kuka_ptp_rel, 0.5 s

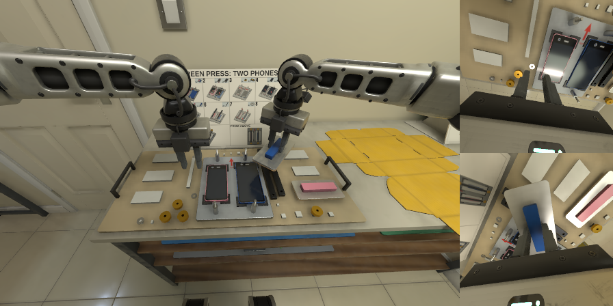R joints 100 35 -98 90 -82 88 -86, 488 -157 933, 1 0 -100, -64 -77 0, 24. L joints 109 31 -103 106 -75 82 -107, 409 89 945, 0 -1 -100, 1 -100 1, 28. Torso joints 350. Base. Camera 124 -3 1230, 75 -2 -66, -3 -100 0

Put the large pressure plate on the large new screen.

R: PTP_REL {A1 -2.24, A2 -7.01, A3 0.46, A4 9.61, A5 -1.77, A6 -2.84, A7 -19.53}
R: GRIP(19.3)
L: PTP_REL {A1 4.95, A2 21.84, A3 -2.30, A4 7.59, A5 -0.30, A6 5.34, A7 -13.60}
